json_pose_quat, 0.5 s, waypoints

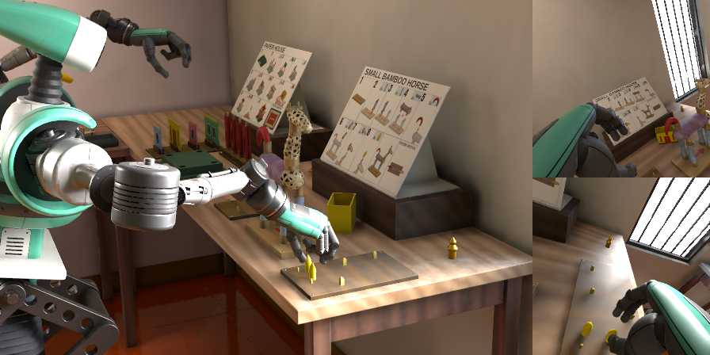R 534 -281 50, 17 18 -97, 91 -41 9, 24, tips 15 28 124, 24 66 126, 6 66 125, -10 40 66, -22 39 59. L 432 286 363, 30 -47 -83, -87 22 -44, 39, tips 15 -20 124, 24 -74 125, 6 -74 125, -10 -41 66, -21 -39 60. Base. Camera -84 -1596 635, 36 89 -28, 93 -38 -3
{"right": {"position": [0.534, -0.281, 0.050], "rotation": [0.026, -0.832, -0.541, -0.122], "gripper": 0.024, "thumb": [0.015, 0.028, 0.124], "index": [0.024, 0.066, 0.126], "middle": [0.006, 0.066, 0.125], "ring": [-0.010, 0.040, 0.066], "little": [-0.022, 0.039, 0.059]}, "left": {"position": [0.432, 0.286, 0.363], "rotation": [0.014, 0.551, -0.781, 0.294], "gripper": 0.039, "thumb": [0.015, -0.020, 0.124], "index": [0.024, -0.074, 0.125], "middle": [0.006, -0.074, 0.125], "ring": [-0.010, -0.041, 0.066], "little": [-0.021, -0.039, 0.060]}, "base": [0.000, 0.000, 0.000]}

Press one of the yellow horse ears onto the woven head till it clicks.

{"right": {"position": [0.532, -0.282, 0.025], "rotation": [0.032, -0.828, -0.546, -0.125], "gripper": 0.013, "thumb": [0.015, 0.033, 0.124], "index": [0.024, 0.060, 0.126], "middle": [0.006, 0.061, 0.125], "little": [-0.021, 0.039, 0.060]}, "left": {"middle": [0.006, -0.073, 0.125], "ring": [-0.010, -0.041, 0.065]}}
